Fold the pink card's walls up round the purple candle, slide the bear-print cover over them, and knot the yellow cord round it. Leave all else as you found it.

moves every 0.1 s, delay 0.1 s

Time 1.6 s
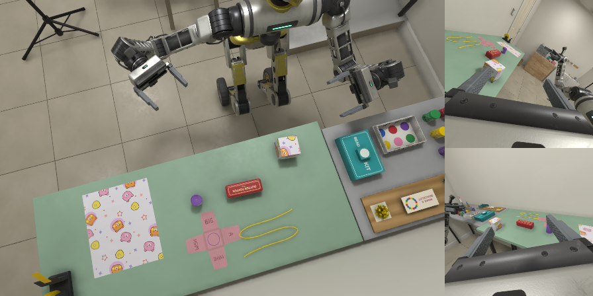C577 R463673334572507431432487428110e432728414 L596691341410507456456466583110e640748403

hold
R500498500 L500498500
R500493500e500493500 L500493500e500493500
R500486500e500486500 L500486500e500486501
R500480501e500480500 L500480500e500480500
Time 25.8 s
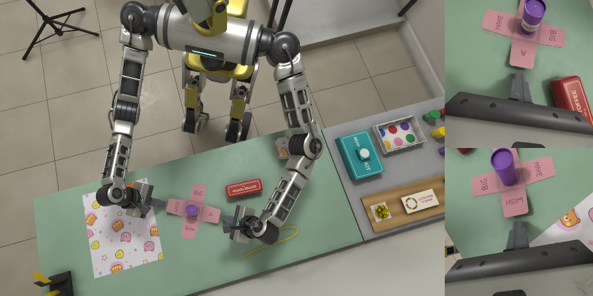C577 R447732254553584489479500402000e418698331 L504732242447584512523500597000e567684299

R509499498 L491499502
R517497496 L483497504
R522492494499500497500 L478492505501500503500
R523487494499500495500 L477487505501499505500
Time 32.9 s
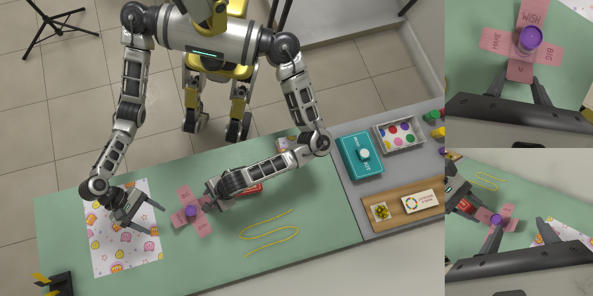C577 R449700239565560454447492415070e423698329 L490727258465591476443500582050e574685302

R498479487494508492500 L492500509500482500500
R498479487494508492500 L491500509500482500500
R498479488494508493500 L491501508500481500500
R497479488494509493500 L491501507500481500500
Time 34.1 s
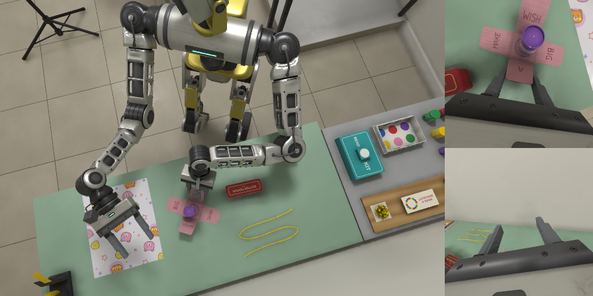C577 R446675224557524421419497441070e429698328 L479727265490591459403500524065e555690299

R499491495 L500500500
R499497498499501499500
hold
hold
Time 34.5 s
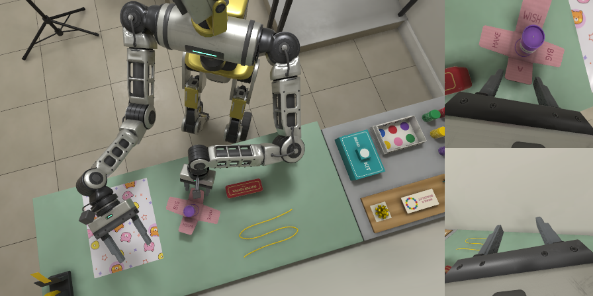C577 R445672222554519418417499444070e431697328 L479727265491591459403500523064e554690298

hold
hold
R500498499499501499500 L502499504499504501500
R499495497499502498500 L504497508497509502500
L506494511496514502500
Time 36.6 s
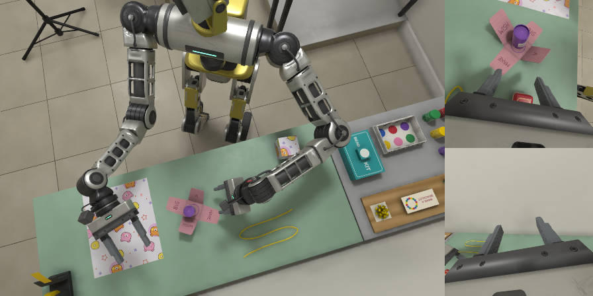C577 R445670222553517417416500446070e431697327 L498719255443582491484500599069e585681306

L496501481500519500500
L494501481500519499500
L494502481499519499500
L494502484499516500500
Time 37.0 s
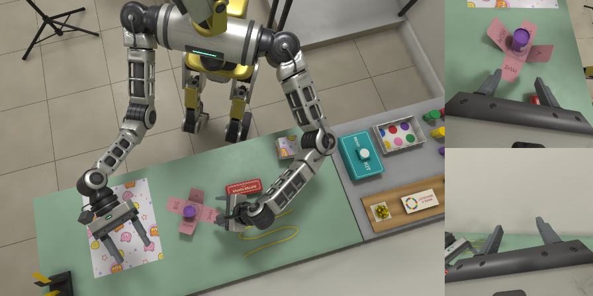C577 R445670222553517417416500446070e431697327 L497720248443582506509499600069e576681301

L496502488500511500500
L498501493500506500500
hold
hold
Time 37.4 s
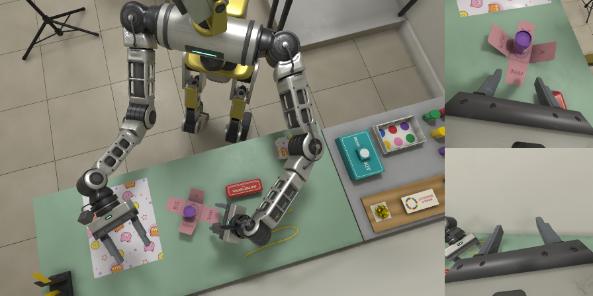C577 R445670222553517417416500446070e431697327 L495720244444582514524499597069e565679297

hold
hold
R500500500499500502500
R499500499498501504500
R498501498496501507500
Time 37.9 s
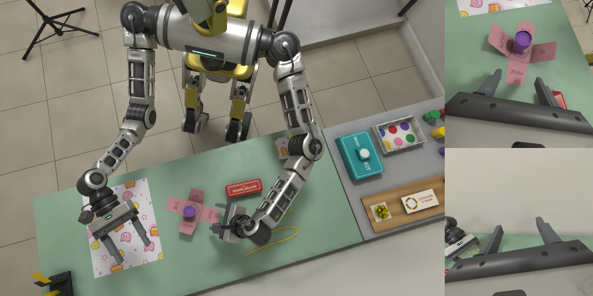C577 R445670221553518417416498446070e431697328 L495720244444582514523500597069e565679297

R497501497495500510500
R497501497494500513500
R496500496493501516500
R495501495491501520500e498499500
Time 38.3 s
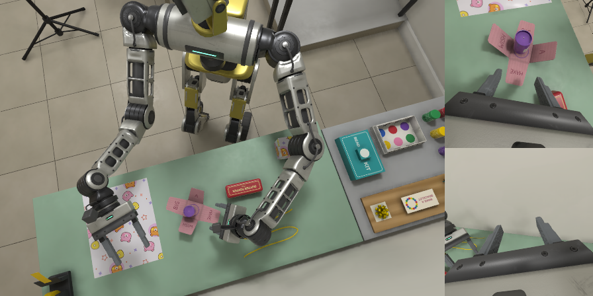C577 R444671220550519416417483447070e430697328 L495720244444582514523500597069e565679297

R495501495490501523500e498499500
R494501495489500525500e497500501
R493501494488500528500e495500500
R493501493488500531500e494499500
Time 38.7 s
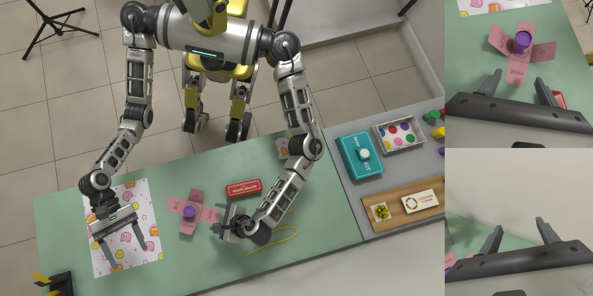C577 R441671218542521412430445454070e428697328 L495720244444582514523500597069e565679297

R492500494487500534500e493499501
R492499494487499536500e493499502
R492499494487499538500e493499501
R492498494486499541500e492499501
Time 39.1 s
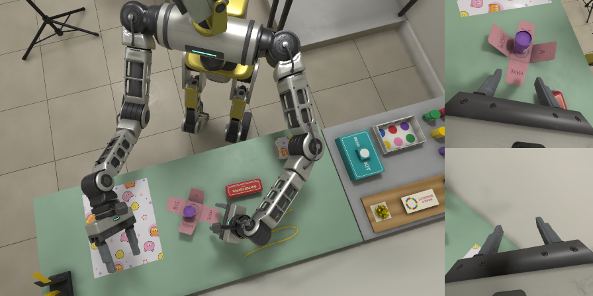C577 R439671216532522408462414466070e426696328 L495720244444582514523500597069e565679297

R492497494486498544500e492499501
R492497494487498546500e492498501
R493497495487498547500e491498501
R494497495487498549500e491499502
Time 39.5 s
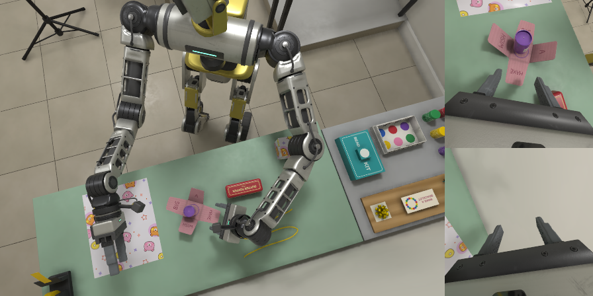C577 R435670213521519404523404486070e423696328 L495720244444582514523500597069e565679297

R495497496488498551500e491499502
R496497496489498552500e491498501
R497496497489498553500e491498502
R499497498489498553500e491499502
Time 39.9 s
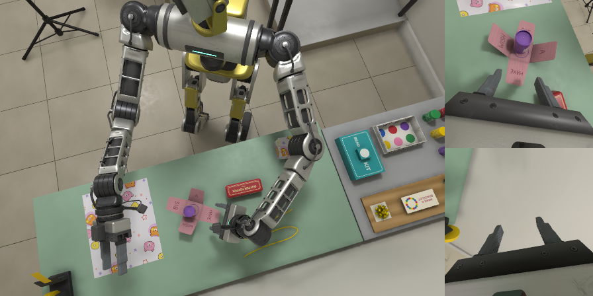C577 R433669211512513402583445503070e419695329 L495720244444582514523500597069e565679297

R500497498489498554500e491499503
R501496498489498554500e490498503
R503494499488499555500e489496502
R505492500486499556500e488496502
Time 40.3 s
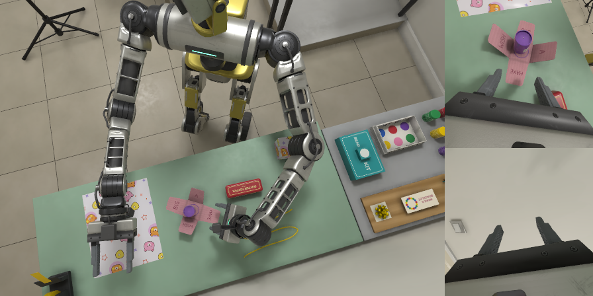C577 R433667210508503400597522509070e415694330 L495720244444582514523500597069e565679297

R509483502481498558500e486493502
R514476505476496558500
R520476509473493558500
R524487513474492556500
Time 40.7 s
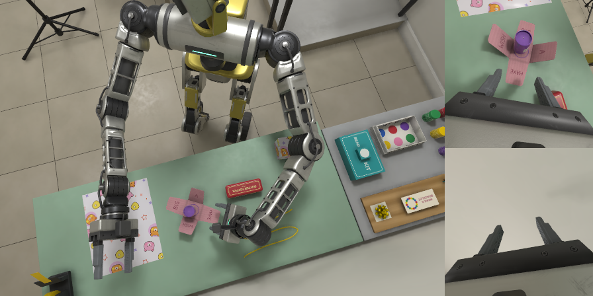C577 R437660211516484403547588493070e408691330 L495720244444582514523500597069e565679297

R525499516476491553500
R524509519478490550500
R520518520479489548500e482485505
R516525521481488544500
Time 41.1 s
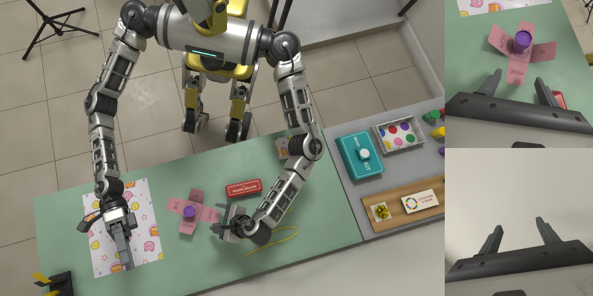C577 R447659218547474415475588459070e401686332 L495720244444582514523500597069e565679297

R510530522483487540500
R506534523486487537500
R501535522488487533500e488488505
R498535522490487529500e489488505
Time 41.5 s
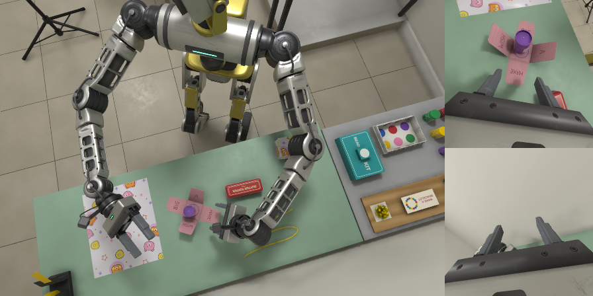C577 R452671227572491431442547433070e394681334 L495720244444582514523500597069e565679297

R495532521492488525500e490489504
R493530519493489521500
R492525516495490518500
R491522514496491515500
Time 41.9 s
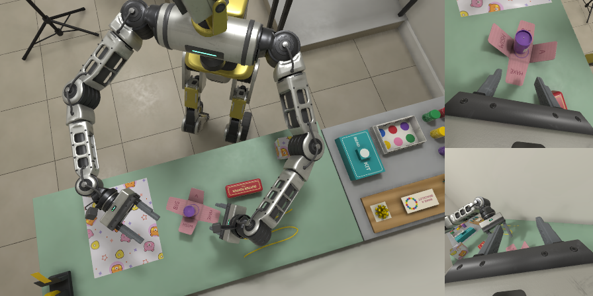C577 R450685236583512445444514418070e390677337 L495720244444582514523500597069e565679297

R493516511497493511500
R495512508499495507500
R497506505500497504500
R498502502
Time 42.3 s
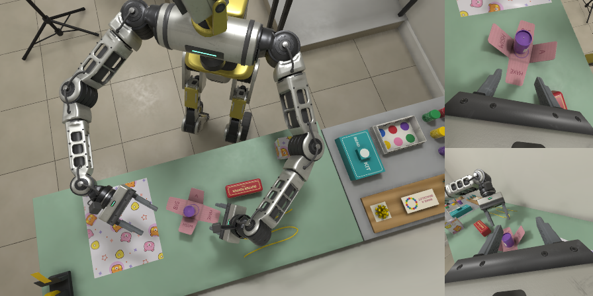C577 R447693241585525453452501412070e388676338 L495720244444582514523500597069e565679297

hold
hold
hold
R505503501501499503488
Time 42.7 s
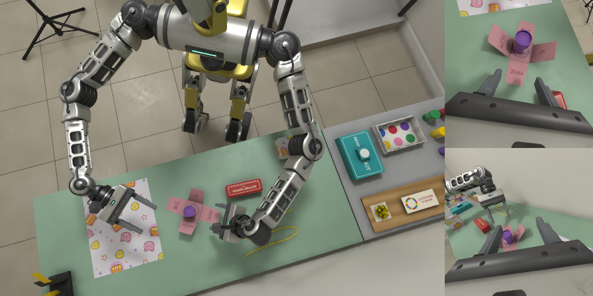C577 R446693241585526454453500412070e388675338 L495720244444582514523500597069e565679297

R510508503502498507500
R516512504504496510500
R519516506505495513500
R521518506506494515500
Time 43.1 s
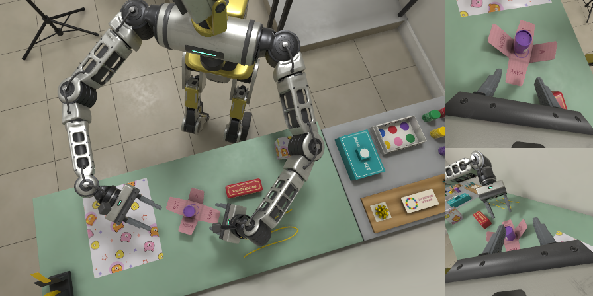C577 R451697243583537459456499410058e389673336 L495720244444582514523500597069e565679297

R521518507506494515500
R520518507507494515500
R520518507507494516500e518481486
R520518506506494516500e521483485
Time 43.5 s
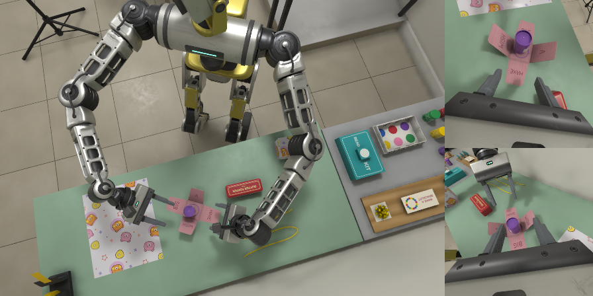C577 R460705246576558471465499406058e395667331 L495720244444582514523500597069e565679297

R519518505505494515500e523486486
R516517504505495512500
R514516503504497509500
R513518501502498505500
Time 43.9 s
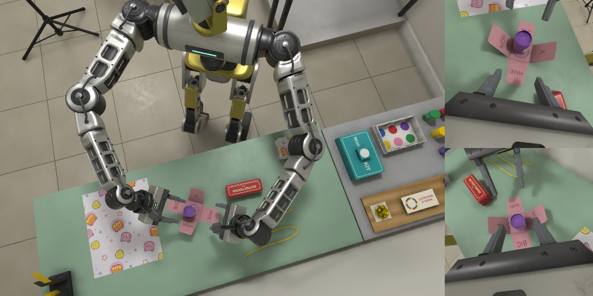C577 R467713248564574481473499404058e404661325 L495720244444582514523500597069e565679297

R513518499
R512519498
R511520498
R511520497
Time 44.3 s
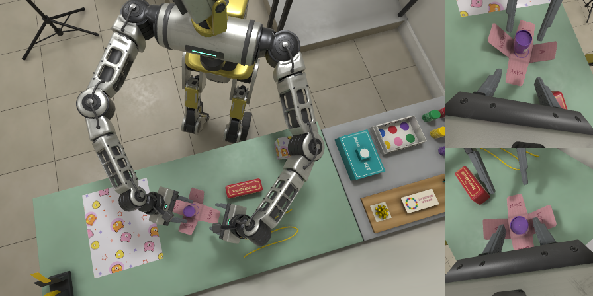C577 R473721247562576483474500403058e410664322 L495720244444582514523500597069e565679297

R510518497
R506510498
hold
hold
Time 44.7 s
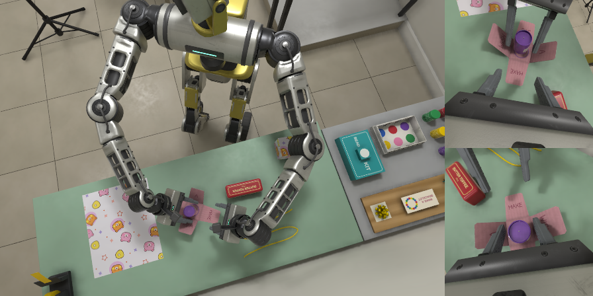C577 R476726247562576483474499403058e415669321 L495720244444582514523500597069e565679297

R500500500500500501486
hold
hold
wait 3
R500500500500500499494
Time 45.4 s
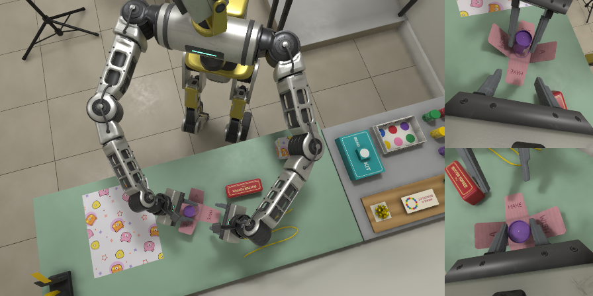C577 R476727247562577483474499403044e415668321 L495720244444582514523500597069e565679297

hold
R500500500500501500494
hold
hold
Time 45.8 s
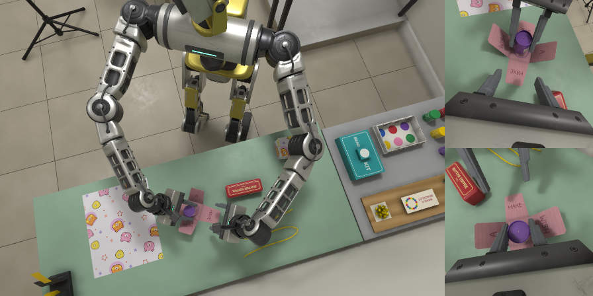C577 R476726247562576482474499404040e415668321 L495720244444582514523500597069e565679297

hold
R501499500
R504496501
R506496502
R505501502
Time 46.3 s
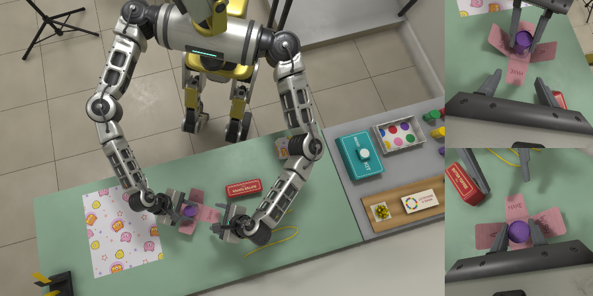C577 R477726247562576482473499404039e415668321 L495720244444582514523500597069e565679297

R502504501
hold
hold
hold
R500500500500499500519
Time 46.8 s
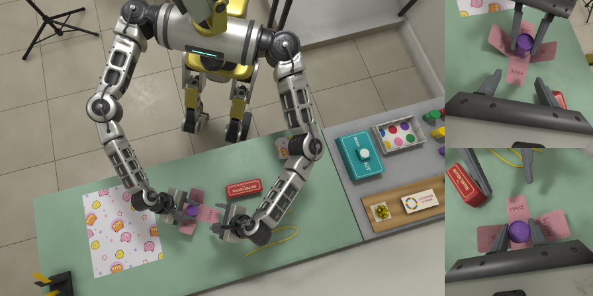C577 R478726247562576482473499404039e415668321 L495720244444582514523500597069e565679297

hold
R500500500500500500500
hold
R493499502
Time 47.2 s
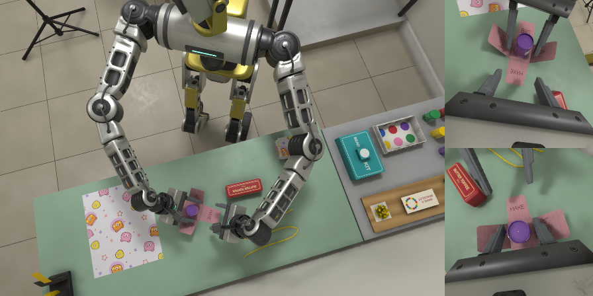C577 R478727247562576483474499403058e415668321 L495720244444582514523500597069e565679297

R481498505
R469499508501500501510 L499506500
R464502510501500503500 L497516499500501500500
R464507510501500504500 L495523499500502500500
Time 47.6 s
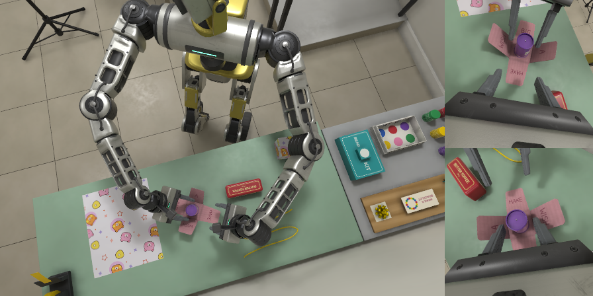C577 R469726250561577483474500404068e406667324 L495722244444582514523500597069e564680297

R467511510502500506500 L495523499499502500500
R476513507502500505500 L497520499
R488514503 L499517499500501500500
R496513501 L500511499
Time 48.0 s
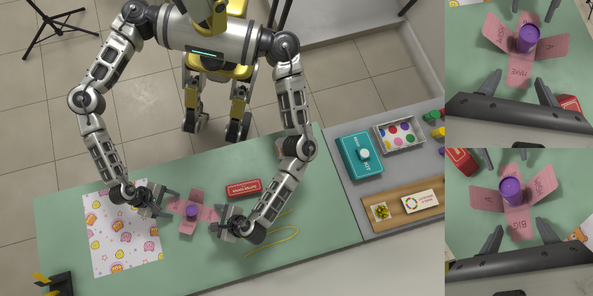C577 R457730253556581484473499404068e401667327 L494730243444582515526500597069e561683297

L500505500
hold
hold
hold
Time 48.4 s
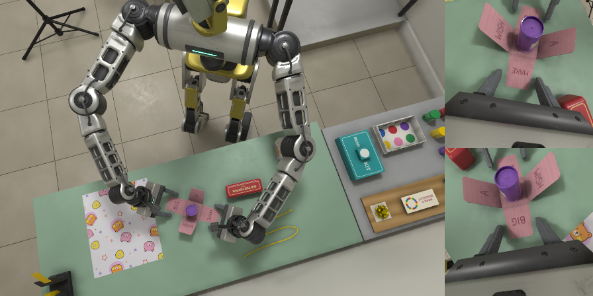C577 R456733253556581484474500404068e401668327 L493733243444582515526500596069e560684297

R501503500500500501483 L500502500500500500482
hold
hold
hold
hold
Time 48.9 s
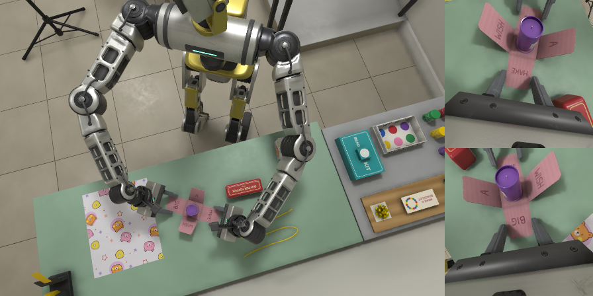C577 R456733253555582485474500404052e402668327 L493733243444582515526500596052e560684297

hold
R500503498500500500494 L500501499500499499494
hold
L500501499500500500494
hold
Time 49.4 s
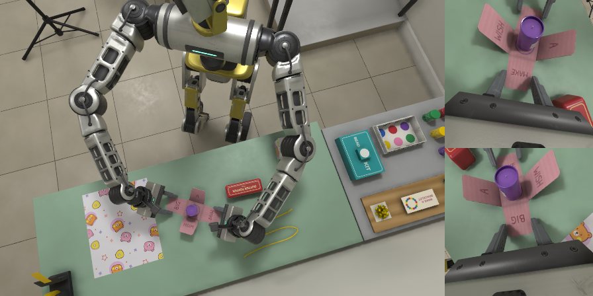C577 R456733253556582485474500403050e402668327 L494733243445582515526500597050e560684297

R500503500500500500494
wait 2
R501497500 L499497500
R502492500 L498493500
R503486499 L497489500
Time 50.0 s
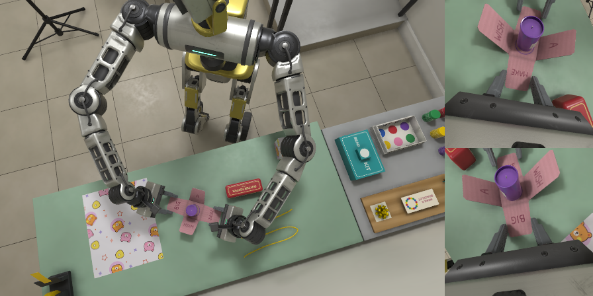C577 R456732253555582485474500404050e401667327 L493732243445582515526500597050e560683297

R504486499 L496488501
R506487498 L495489502
R507487498 L494490502
R509488498 L493490502
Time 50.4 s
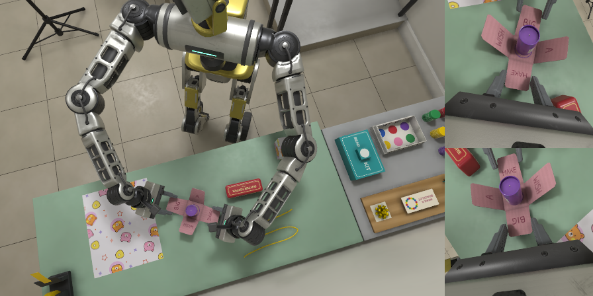C577 R457726253555582485474500404050e402664326 L492728243445582515526500597050e561682296

R509490498 L492491502
R506494499 L494495502
hold
hold
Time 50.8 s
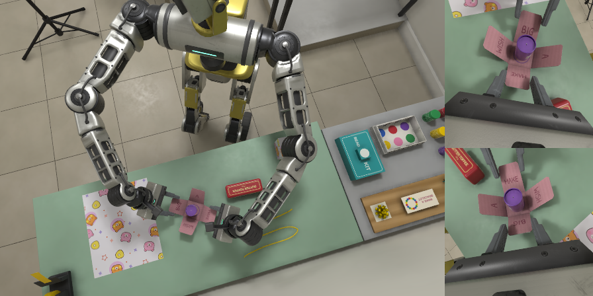C577 R460723252555582485474500404050e403663326 L490725244445582515526500597050e560681296

R499501500500500500510 L501501500500500501516
R497502501 L503502499
R495502502 L505502498500500500500
R494501501 L505500498
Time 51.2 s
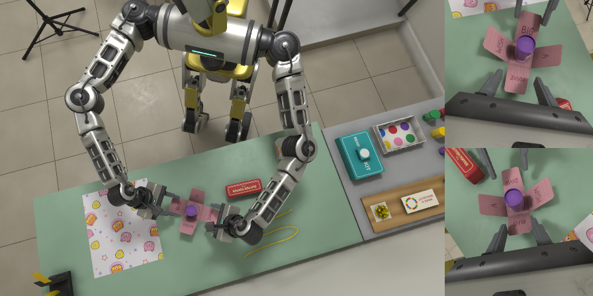C577 R460723252555582485473500404050e402663326 L491725244444582515526500597066e560681296

R496501501 L506493498498498503500
L507487498495496506500
R500500500 L508484498494495508500
L506485497497492507500
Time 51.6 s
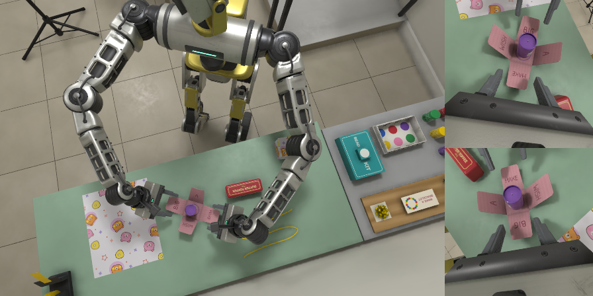C577 R458723253555582485473500404060e401663327 L493723243441580511523504597066e565681297

L503490498511480503500
L501497500526468500500
L500500500533461498500
L500500500535460498500
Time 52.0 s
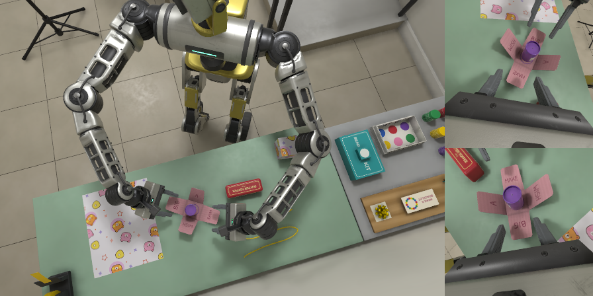C577 R458723253555582485474500404060e401663326 L495718242435576504495491599066e571682300

L500500500535460498500
R498500501500499500460 L500500500535460497500
R490503503500499501460e495498503 L500500500535460497500
R480506506500499502460e491497504 L500501500532462498500
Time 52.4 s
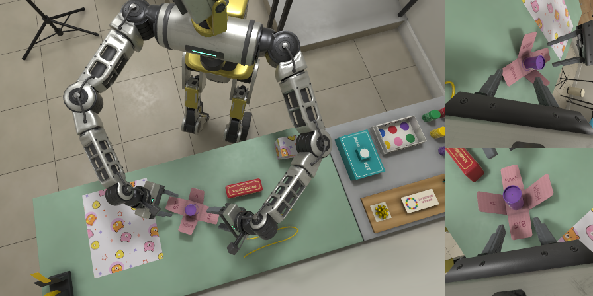C577 R458723253555582485474500403056e401663327 L495718242435576504443448563066e572680299

R476510507500498502475 L501508499520476499500
R477514507501498502500 L501514500508491499500
R485519505 L501518500
R493519502 L501516499
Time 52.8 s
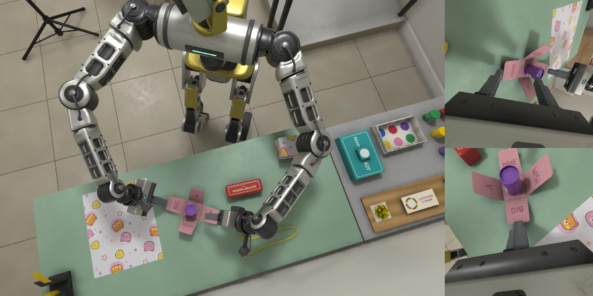C577 R449727255553583487476500403000e397664329 L495721242435576504426436521066e572681299

R499512500 L501511500
hold
hold
hold
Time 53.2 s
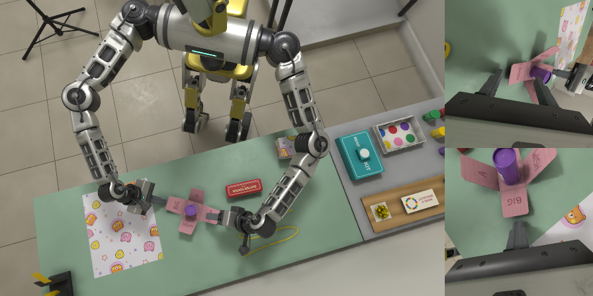C577 R447733256553584487477500403000e397666329 L496726242435576504426436521066e571683300

R507499498 L491498503
R515498496 L482497506
R521493495499501497500 L477493507499500501500
R522488494498502494500 L477488507498499500500
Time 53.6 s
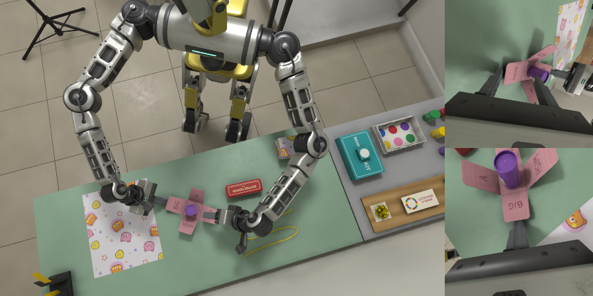C577 R450732255553584487477500403000e399666328 L492725243435576504426436521066e570683299

R522486494497502492500 L477485507496497499500
R522487494497502490500 L477487507495497497500
R521491494497502488500 L479490506494496495500
R519495495496501486500 L480493506492496493500
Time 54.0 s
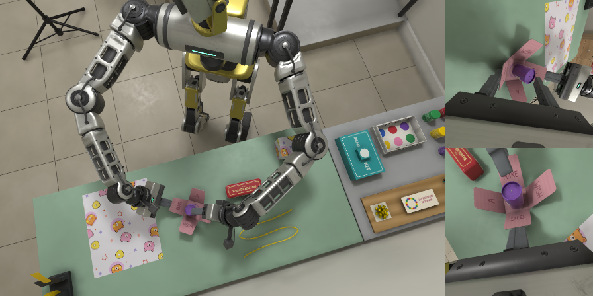C577 R459727253562577483474499404000e400667327 L482720246437577498424438522066e568681298

R516499495496500485500 L484496505491496490500
R512501496496500485500 L487498504491497488500
R507502498496500487500 L491499503490497487500
R503502499496500489500 L496500502490498486500
